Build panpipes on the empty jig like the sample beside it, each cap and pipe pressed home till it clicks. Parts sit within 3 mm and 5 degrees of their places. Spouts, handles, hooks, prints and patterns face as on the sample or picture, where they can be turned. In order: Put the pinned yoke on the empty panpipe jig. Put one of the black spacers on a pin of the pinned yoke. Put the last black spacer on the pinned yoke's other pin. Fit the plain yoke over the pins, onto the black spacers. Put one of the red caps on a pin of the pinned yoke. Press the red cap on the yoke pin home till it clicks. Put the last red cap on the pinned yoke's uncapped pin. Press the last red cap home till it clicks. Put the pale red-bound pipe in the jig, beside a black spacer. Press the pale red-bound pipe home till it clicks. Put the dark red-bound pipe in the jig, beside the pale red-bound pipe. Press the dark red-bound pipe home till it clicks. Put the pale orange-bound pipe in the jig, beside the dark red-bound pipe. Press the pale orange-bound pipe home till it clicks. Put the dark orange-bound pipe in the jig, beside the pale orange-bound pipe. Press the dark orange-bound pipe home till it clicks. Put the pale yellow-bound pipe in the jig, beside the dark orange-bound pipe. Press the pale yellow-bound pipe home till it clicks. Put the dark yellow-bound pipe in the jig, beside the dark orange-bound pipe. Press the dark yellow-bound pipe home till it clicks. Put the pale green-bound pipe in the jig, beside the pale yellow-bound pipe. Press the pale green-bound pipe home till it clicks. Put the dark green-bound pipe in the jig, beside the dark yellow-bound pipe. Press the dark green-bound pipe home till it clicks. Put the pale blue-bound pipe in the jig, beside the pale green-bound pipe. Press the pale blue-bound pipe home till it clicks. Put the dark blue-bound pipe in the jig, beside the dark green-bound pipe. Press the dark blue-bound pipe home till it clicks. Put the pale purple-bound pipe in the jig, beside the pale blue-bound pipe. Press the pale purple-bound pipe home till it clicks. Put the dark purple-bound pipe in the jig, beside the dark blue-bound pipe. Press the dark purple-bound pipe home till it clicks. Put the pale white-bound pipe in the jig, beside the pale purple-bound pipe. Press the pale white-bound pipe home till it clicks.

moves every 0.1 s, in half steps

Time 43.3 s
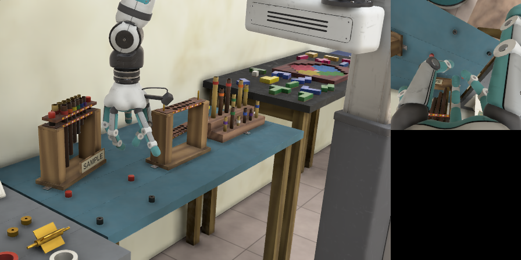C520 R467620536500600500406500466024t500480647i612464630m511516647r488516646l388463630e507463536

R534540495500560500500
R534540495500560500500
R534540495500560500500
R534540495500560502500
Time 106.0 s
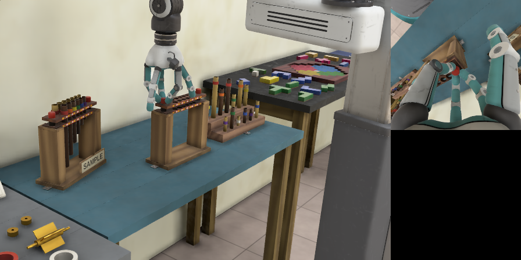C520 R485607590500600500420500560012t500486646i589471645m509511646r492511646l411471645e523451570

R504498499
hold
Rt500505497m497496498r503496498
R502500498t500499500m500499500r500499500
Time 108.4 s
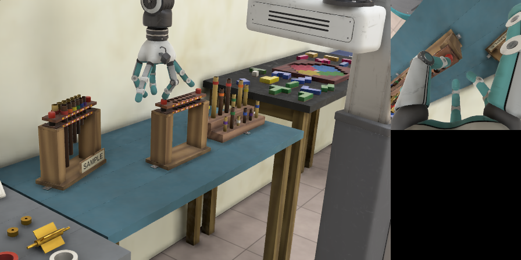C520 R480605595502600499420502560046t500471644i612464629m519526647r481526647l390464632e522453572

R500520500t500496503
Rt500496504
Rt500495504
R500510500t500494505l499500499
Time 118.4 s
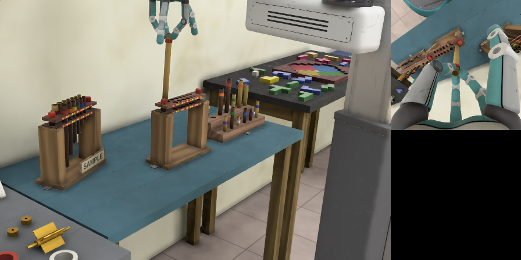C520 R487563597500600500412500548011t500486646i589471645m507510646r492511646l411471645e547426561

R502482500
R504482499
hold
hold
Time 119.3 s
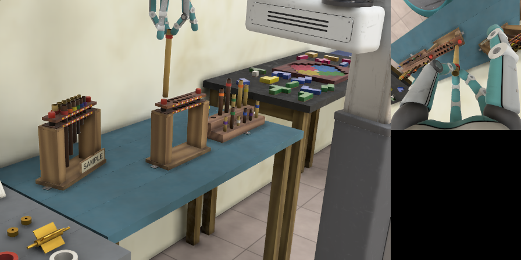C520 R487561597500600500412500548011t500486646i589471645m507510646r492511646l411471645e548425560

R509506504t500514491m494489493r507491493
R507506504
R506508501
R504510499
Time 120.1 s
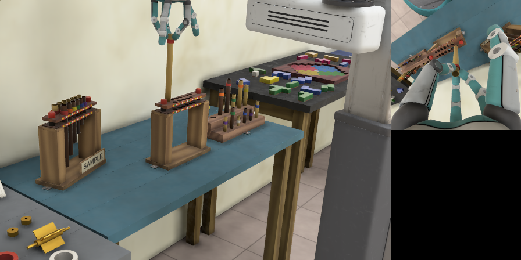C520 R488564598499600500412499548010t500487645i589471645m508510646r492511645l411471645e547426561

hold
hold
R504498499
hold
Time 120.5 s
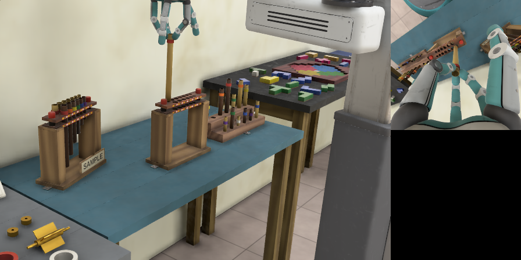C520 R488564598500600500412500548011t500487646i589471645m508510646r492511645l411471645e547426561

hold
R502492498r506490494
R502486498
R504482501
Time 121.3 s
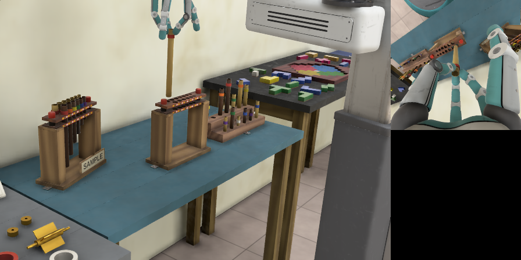C520 R488561598500600500412500548011t500487646i589471645m508510646r492511646l411471645e549425560

hold
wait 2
R502500500
R500504500
R498508500
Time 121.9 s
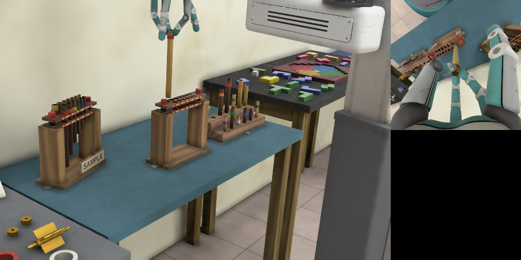C520 R488561598500600500412500548011t500487646i589471645m508510646r492511646l411471645e548425560

R498510500
R500508500
R502508500
R502510500
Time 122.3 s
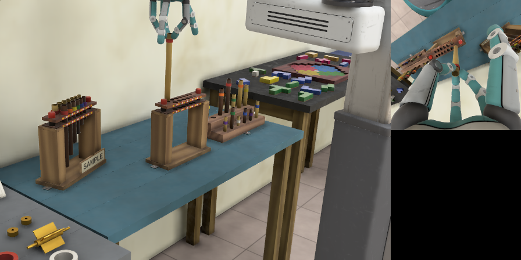C520 R487564598500600500412500548011t500487646i589471645m508510646r492511646l411471645e547426561

R502510500
R502508498
R502504498
hold
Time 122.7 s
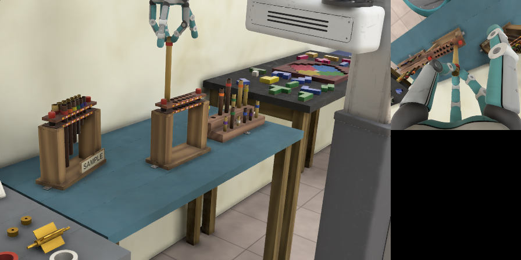C520 R487566597500600500412500548011t500487646i589471645m508510646r492511646l411471645e545427562

hold
R504518501
R504542501
R502568498
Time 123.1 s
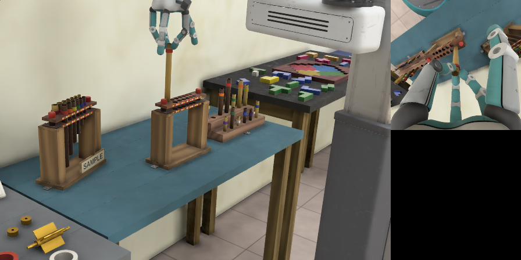C520 R487571598500600500412500548011t500487646i589471645m508510646r492511646l411471645e543429564

R502588498
R504600499
R504598499
R504584499
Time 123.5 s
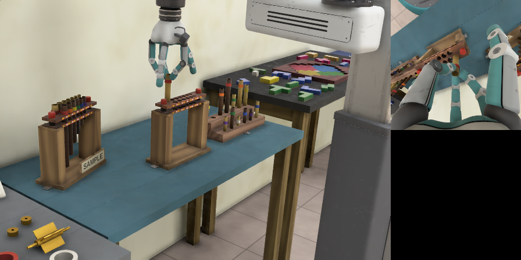C520 R487594597500600500412500548011t500487646i589471645m508510646r492511646l411471645e531441570

R505566497
R505548497
R502532498t500510494m495492495r505493496
R502518500t500504498m498497498r502497498
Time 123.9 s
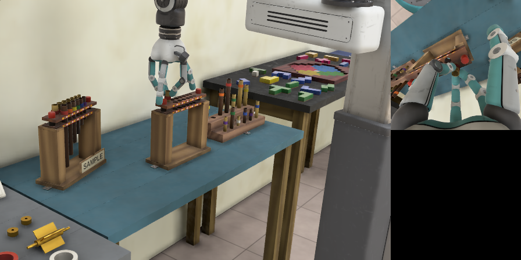C520 R488604597500600500412500548011t500486646i589471645m508511646r492511646l411471645e526449574

Rt500499500m501500500r500501500
Rm501500500
R504498499t500499500m501500500r499501500
Rm500501499
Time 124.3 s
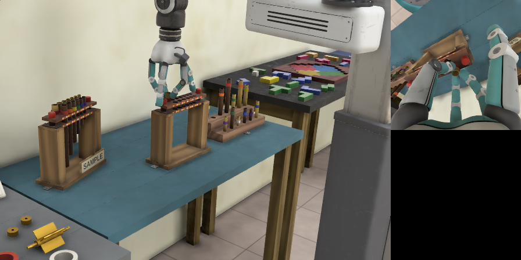C520 R488605597500600500412500548015t500484646i589471645m509512647r491513646l411471645e525450574

Rt500498499m501502499r498501499
hold
Rt500499500r499501500
hold
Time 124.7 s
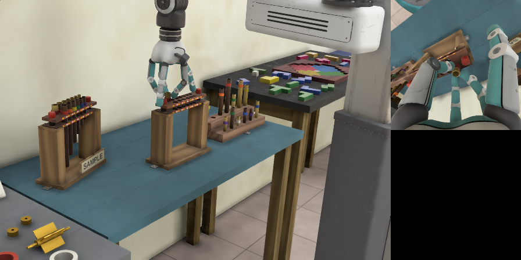C520 R488605597500600500412500548018t500483646i589471645m510514646r489514645l411471645e525450574

R502494500t500498501i508497496m502503501r499503501l492497496
R500480500t500493501i513495492m505506501r496506501l487496492
R495468503t500490501i513495492m506509501r494508501l483494489
R478476514t500488500i512496492m507510500r493510500l485495489
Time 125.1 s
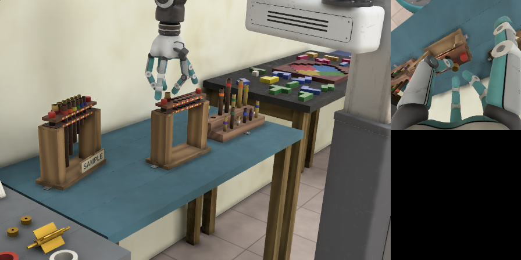C520 R487601597500600500412500548029t500477647i600468640m513518646r487518646l400468639e527448573

R460490522t500491500i512496491l489496491
R467500517i509497492m504505500l493498494
R486504509
R497506503i504499496
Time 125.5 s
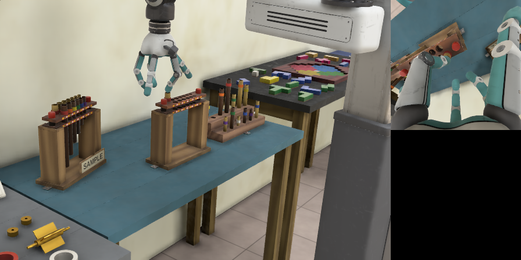C520 R480601601500600500412500548047t500468647i609465633m519526646r482525646l388464630e525450574

R502510498i502499498
R504518499i502499498
R504524499t500498501i503499498l499500499
R504522499i504499496
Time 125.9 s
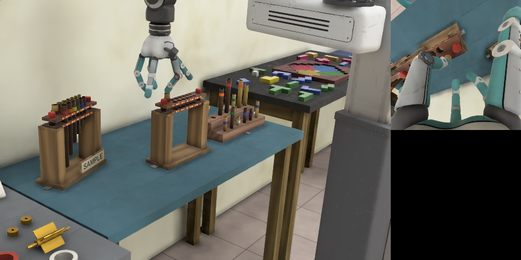C520 R481603601501600500412501548045t500472644i610464632m519526646r481526646l388464630e524452574

Rt500495503
Rt500493504
Rt500492505
R502516500t500492505
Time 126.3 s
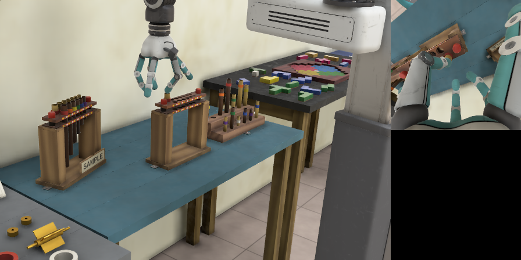C520 R481603601502600499412502548045t500472644i613463629m519526646r481526646l387464629e524452575

R500500500t500491505
R501480504t500493504m499499500r500499500
R513448515502504502500t500501501m497496500r502497500
R526424529502510502500t500509499m495493500r505494500
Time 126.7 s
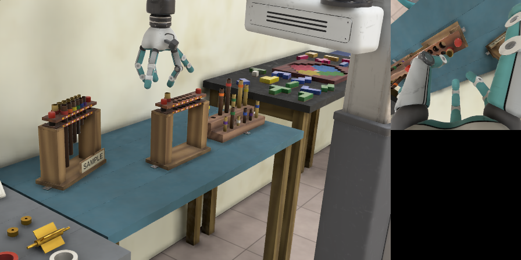C520 R482595603501600500413501550046t500467648i613463629m518524646r482524646l387464629e527448574

R544440551500518502500t500513498m494491500r506492500
R555472572500524502500t500504499m499499500r501500500
R562496582500526500500t500507497i498501502m497496498r503496498l503500502
R563504582500528500500t500502500i500500501m499498500r501499500l500499500
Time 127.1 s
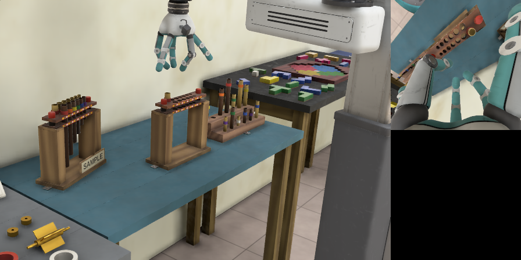C520 R494590619500600499424500565031t500477645i612464629m514519646r486520646l388464630e536443580

R563506582500528500500t500503501m498497501r502497501
R563506582502528498500t500502501m498498501r501498501l499500499
R563508582502528498500t500501499m499499499
R565508582500526500500t500508496i499500501m495494496r504494496l502501502
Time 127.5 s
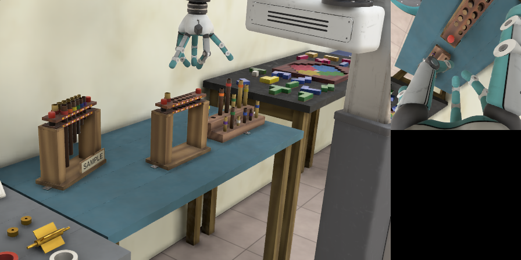C520 R507592637500600500439500580025t500480646i611464631m512516646r488517647l388464630e543446590

R563506582500526500500t500501500i502499498m499499500r500499500l499500500
R564506580500528500500t500504499i501500499m497496499r503496498l502501502
R563506582502528500500t500506497i498501502m496494497r504495497l505502504
R563508582502528498500t500510495i493502506m495492495r506492495l507502506
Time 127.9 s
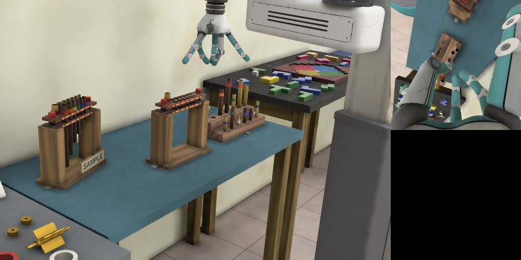C520 R521594656499600499457500590012t500486643i611464631m508511644r491512644l393465635e551450599

R563508582500526498500t500496503i501499499m503503502r498502502l498499498
R562512580500526500500i503499497l495498496
R555528572502524500500r496506504l493498494
R546546558502520500500l496499497
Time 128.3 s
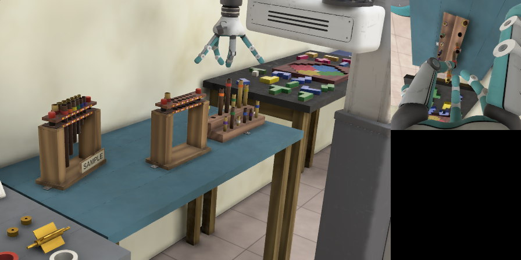C520 R532597671500600499474501596021t500481647i611464631m511514646r489515646l391465633e558459608

R527550535502512500500t500499500i503499497l496499496
R511542513502506498500i503499497m500501500
R504522501l497499497
R500506498500500500500l497499497
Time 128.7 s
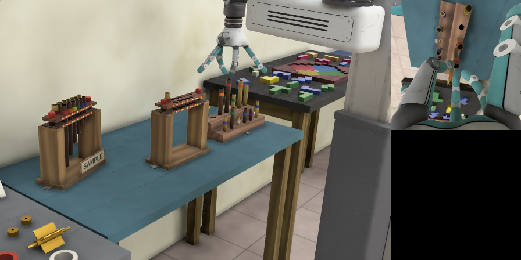C520 R536606676500600500480500598023t500481647i611464630m511516647r488516646l390464632e559467613

hold
Rl497499497
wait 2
R498498498l497499497
hold
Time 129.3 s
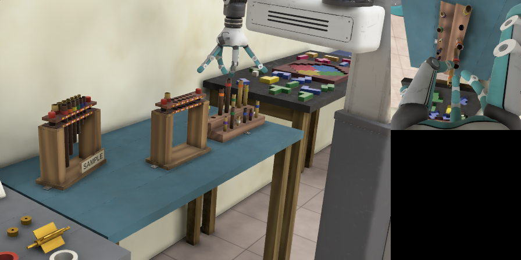C520 R536606676500600500480500598023t500481647i611464630m511516647r488516646l389464631e559467613

hold
hold
R503510497
R503524497
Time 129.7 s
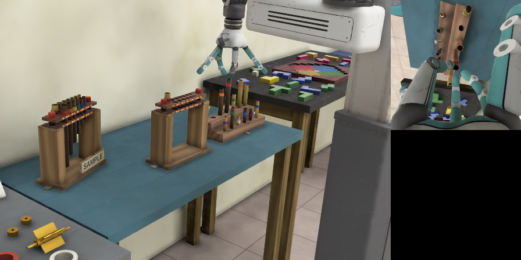C520 R536608676500600500480500598023t500481647i612464630m511516647r488516646l389464630e559468613

R502528498
R502524498t500502500i501500499m499499500r501499500l499499499
R502514498t500505500m497496500r503496500
R500506498t500505500
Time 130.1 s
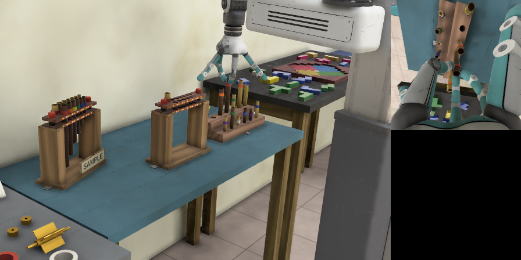C520 R536613676500600499480500598020t500482647i611464631m511515647r489515647l388463630e559472615

Rt500505500m497496500r503496500l499500499
Rt500505500m497496500r503496500
Rt500503498m498497498r502498498
Rt500508494i499500500m495493495r505494495l502501501
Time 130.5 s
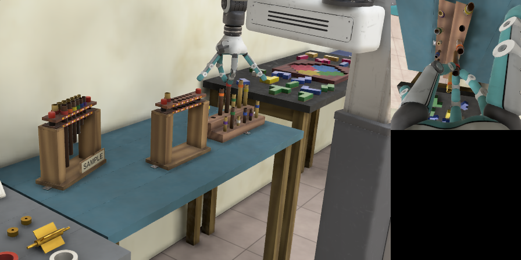C520 R536613676500600500480500598013t500486647i610464632m509512647r491512647l389464631e558472615

Rt500513491i496501503m493490492r507490492l504502504
Ri494502505l507502505
R502494498t500513492i495502504l506502505
R502476498i497501502l505501504
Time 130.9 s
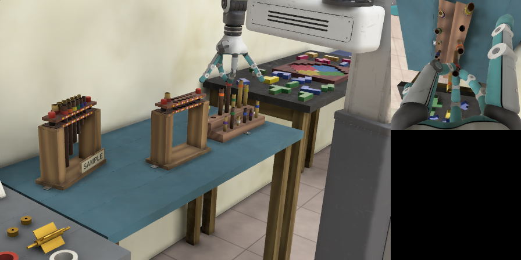C520 R536612676500600500480500598011t500487646i601467639m508511646r492511645l396466637e559472615

R500452498l506502504
R500422500i500499500l504501503
R500400500
R502388498i502499498l503501502
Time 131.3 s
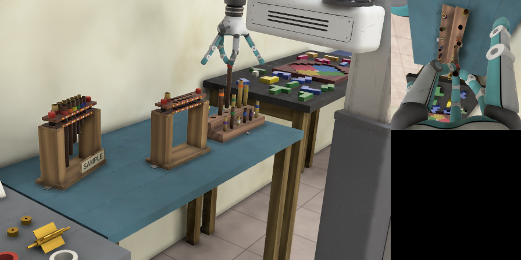C520 R536594676500600500480500598011t500487645i599467641m508511646r492511645l400467640e560460610

R499390494i501500499l501500500
R487400475
R474414451i497501502l501500500
R463436426i496502502l504501502
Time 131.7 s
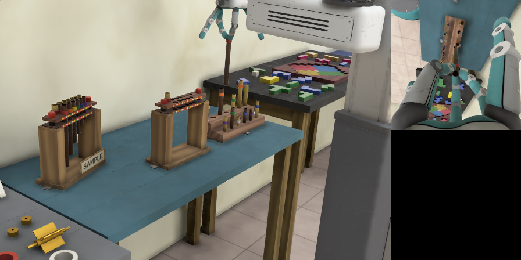C520 R532574669500600500480500598011t500487645i598468641m508511646r492511645l403468641e562445600

R455460410l505502503
R450470405
R450472405i496501502l504502502
R452472403i495501502
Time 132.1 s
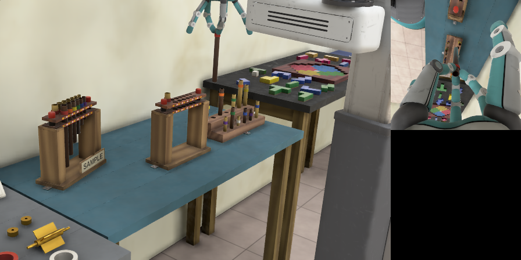C520 R521567647500600500480500598011t500487645i594470643m508511646r492511645l408470644e559434586

R452470403
R452470405i496501502l503501501
R452470405
R450472405
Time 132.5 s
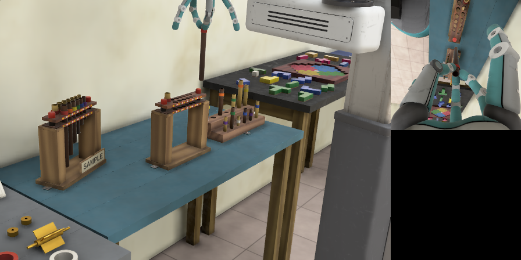C520 R510561626500600500480500598011t500487645i589471645m508511646r492511645l411471645e557426573

R452472405
R452472405
R454478405
R456506412
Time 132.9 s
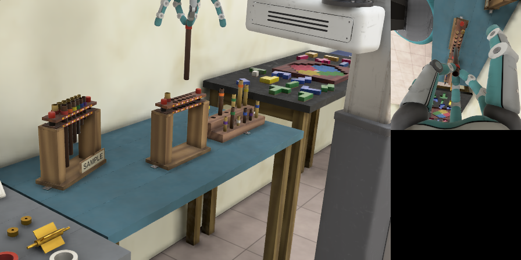C520 R499556605500600500480500598011t500487645i589471645m508511646r492511645l411471645e556422561

R462538424
R476550453
R492546482
R501526496
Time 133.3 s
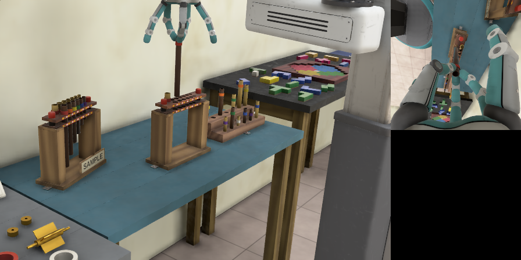C520 R494566596501600500480500598011t500487645i589471645m508511646r492511645l411471645e549425561

hold
R504498499
hold
hold
hold
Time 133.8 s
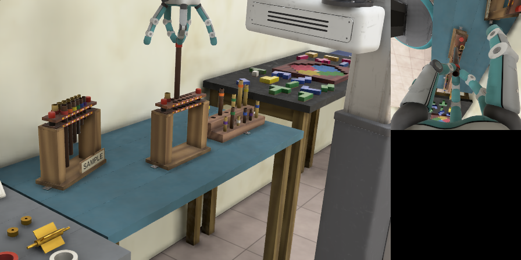C520 R494567596500600500480500598011t500487645i589471645m508511646r492511645l411471645e549425561

R504498501
hold
R504498501
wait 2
R500502500
R498506500
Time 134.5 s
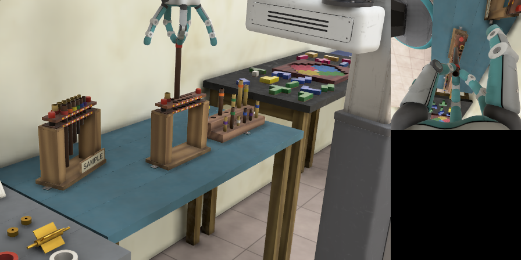C520 R494567596500600500480500598011t500487645i589471645m508511646r492511645l411471645e548425561

R498506498
R498506498
hold
hold
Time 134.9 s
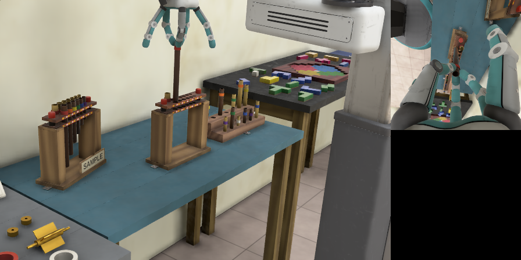C520 R493569596500600500480500598011t500487645i589471645m508511646r492511645l411471645e547426562

hold
R502500498
R502506498
R502510498
R502510500
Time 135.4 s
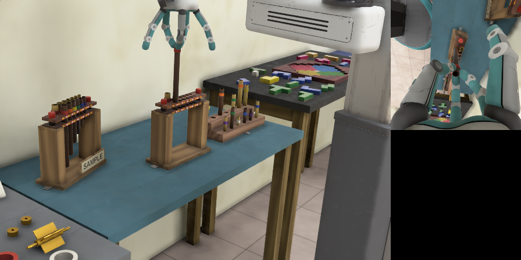C520 R493570596500600500480500598011t500487645i589471645m508511646r492511645l411471645e546427562

R502508500
R502508500
hold
hold
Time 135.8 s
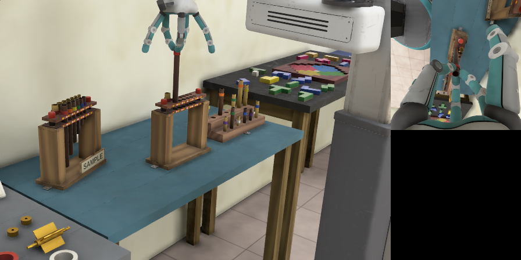C520 R493572596500600500480500598011t500487645i589471645m508511646r492511645l411471645e545428563

R504496499
R504486499
R502476498
R502472498
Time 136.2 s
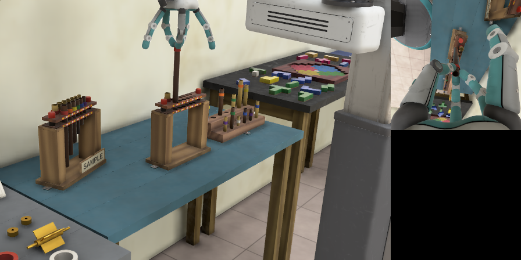C520 R493569596500600500480500598011t500487645i589471645m508511646r492511645l411471645e547427562

R502472500m493491493r505490494
R504482501
hold
hold
hold
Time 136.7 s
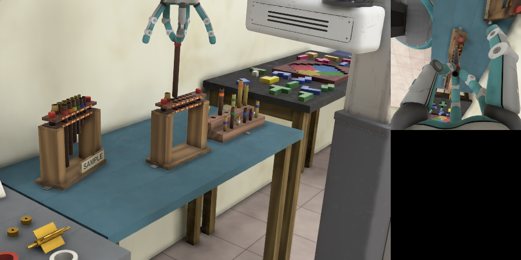C520 R493566596500600500480500598010t500487645i589471645m507511645r492510645l411471645e549425561

R502500500
R504506501
R504508501
R504510499
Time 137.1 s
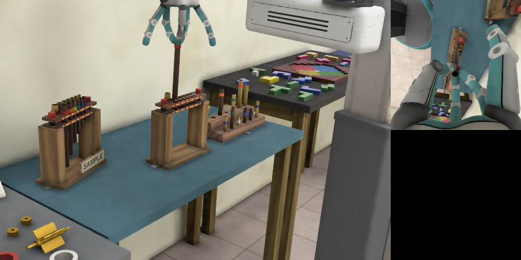C520 R493567596500600500480500598010t500487645i589471645m507511645r492510645l411471645e548426561

R504510499
R506510501
R506508501
R504508501
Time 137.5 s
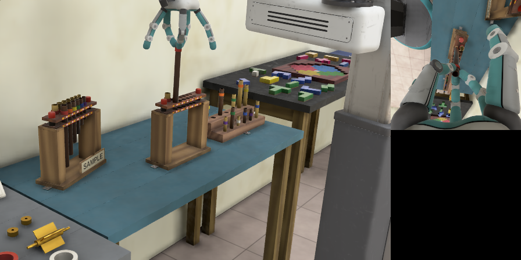C520 R494570596500600500479500598010t500487645i589471645m507511645r492510645l411471645e547427562

R502510498
R502498498
hold
Rt500512493m495490494r509491493
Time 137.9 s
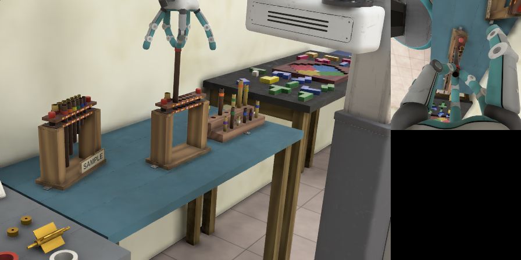C520 R493570596500600500480500598011t500487645i589471645m507511645r490510646l411471645e546427562

R504498501
hold
hold
R502490498
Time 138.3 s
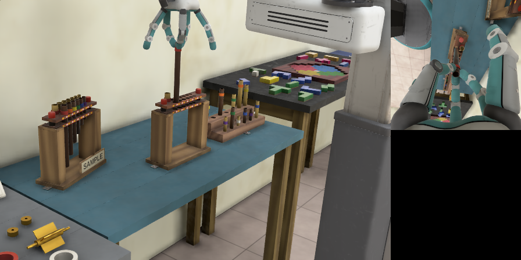C520 R494570596500600500480500598011t500487645i589471645m508511645r492511646l411471645e547427563

R502482498
R504478499t500510495m494492495r506493495
R504480501t500508496m495494496r505494496
hold
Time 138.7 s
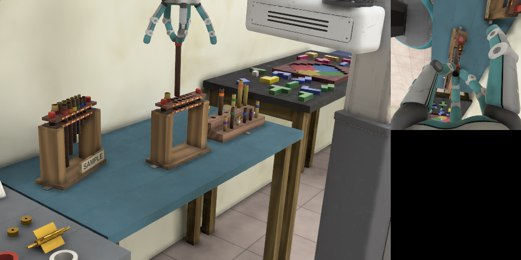C520 R494566596500600500479500598011t500487646i589471645m508511646r492511646l411471645e549425561

R502496500
hold
hold
R502500498
R501504496
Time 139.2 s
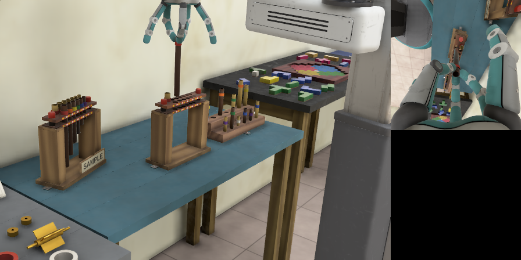C520 R494566596500600500480500598011t500487646i589471645m508511646r492511646l411471645e549425561

R501508496
R501508496
R501508496
R501510496
